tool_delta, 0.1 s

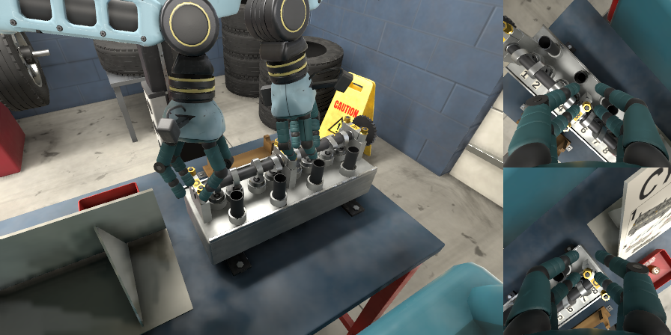R -86 306 303, -5 96 -28, -99 0 17, 21, tips 19 -19 131, 19 19 131, -19 18 131, -19 -18 131. L 94 306 401, 27 96 -9, -29 0 -96, 20, tips 19 18 131, 19 -18 131, -19 -18 131, -19 19 131. Base. Camera 509, 0 66 75, 100 0 0

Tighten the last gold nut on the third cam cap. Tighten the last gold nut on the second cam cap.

R498492499520500432500t500500500m500500500r500500500 L497491499521501432501m500500500r500500500 B500500500
